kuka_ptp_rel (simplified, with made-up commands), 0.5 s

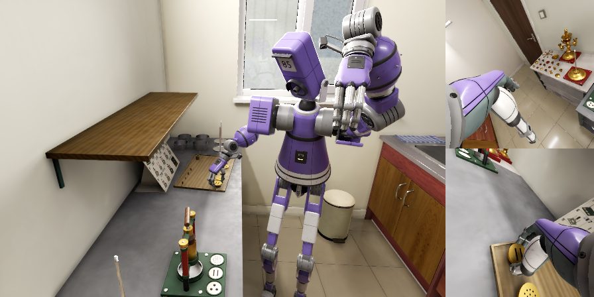R joints -54 0 47 125 63 -30 -20, 36 -435 36, 1 -1 -100, 87 -49 1, 44, tips 15 16 124, 24 75 125, 7 76 125, -10 42 57. L joints 131 12 -42 54 48 -112 26, 586 122 620, 0 0 -100, -100 0 0, 96, tips 15 12 123, 21 -106 124, 4 -106 125, -13 -107 122. Torso joints 472. Base. Camera 1231 105 783, -85 -36 -38, -39 92 0

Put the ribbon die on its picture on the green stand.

R: PTP_REL {A1 10.49, A2 11.80, A3 1.81, A4 5.23, A5 -9.76, A6 -16.81, A7 15.44}
R: GRIP(29.4)
L: PTP_REL {A1 0.00, A2 0.07, A3 0.03, A4 0.10, A5 0.03, A6 -0.05, A7 0.01}
